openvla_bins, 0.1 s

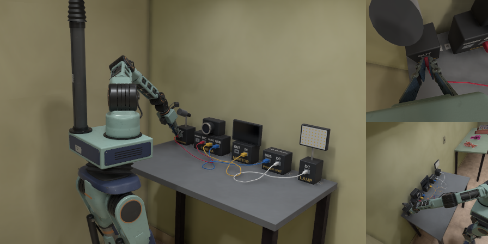R -30 66 2279, 38 68 62, 73 19 -66, 12. Base. Camera 687, 3 -97 -24

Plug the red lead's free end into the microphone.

128 128 128 128 128 127 74 128 128 128
